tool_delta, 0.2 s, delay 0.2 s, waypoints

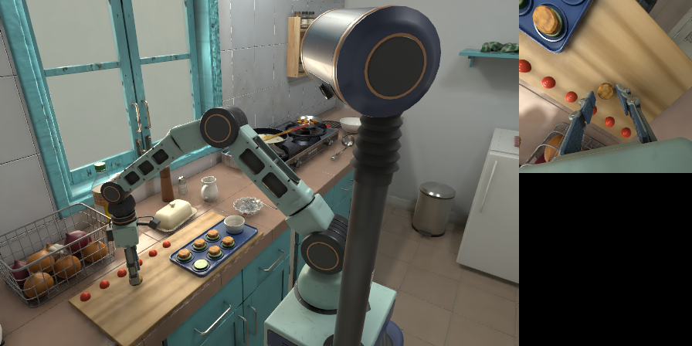R -374 696 800, 0 100 0, 31 0 -95, 49. Base. Camera 750, 0 42 91, 100 0 0

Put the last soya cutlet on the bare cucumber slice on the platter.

R500500514500500501500 B500500500
